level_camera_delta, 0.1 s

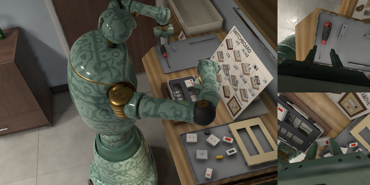R 203 1106 922, 1 100 -1, 90 -1 -44, 44. L 31 1132 1412, 0 100 0, 98 0 19, 44. Base. Camera 1242, -8 74 67, 99 11 0

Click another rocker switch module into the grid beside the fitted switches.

R480499554500470500490 L500500500 B500500500
